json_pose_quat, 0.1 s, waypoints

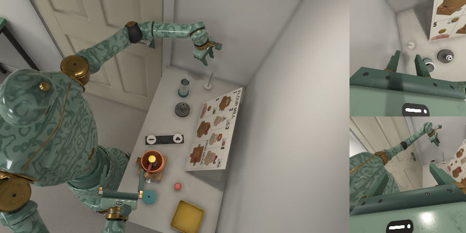R 373 -75 434, -22 97 -7, 96 21 -18, 110. L 552 592 281, 38 13 -92, -38 -88 -28, 40. Base. Camera 535 -202 1260, -6 41 -91, 96 27 6
{"right": {"position": [0.373, -0.075, 0.434], "rotation": [0.571, -0.505, -0.528, -0.374], "gripper": 0.110}, "left": {"position": [0.552, 0.592, 0.281], "rotation": [0.106, -0.954, 0.220, -0.176], "gripper": 0.040}, "base": [0.000, 0.000, 0.000]}

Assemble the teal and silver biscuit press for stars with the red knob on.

{"right": {"rotation": [0.570, -0.505, -0.528, -0.376]}, "left": {"position": [0.576, 0.604, 0.228], "rotation": [0.073, -0.963, -0.045, -0.257]}, "base": [0.000, 0.000, -0.001]}
